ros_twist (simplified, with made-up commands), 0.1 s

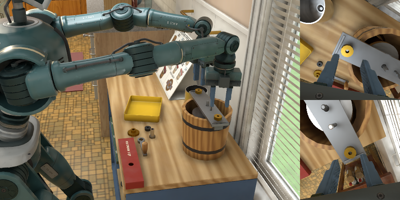R 641 -106 256, 0 1 -100, 97 -23 0, 38. L 635 94 254, 1 -1 -100, 26 -97 1, 40. Base. Camera 231 -1048 786, 16 87 -46, 98 -18 1

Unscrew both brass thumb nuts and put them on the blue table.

right_twist: {linear: {x: 0.006, y: -0.001, z: -0.031}, angular: {x: 0.00, y: 0.00, z: -0.32}}
right_gripper: {position: 0.038}
left_twist: {linear: {x: 0.005, y: 0.013, z: -0.069}, angular: {x: 0.03, y: 0.03, z: 0.04}}
left_gripper: {position: 0.040}
cmd_vel: {linear: {x: 0.000, y: 0.000}, angular: {z: 0.00}}
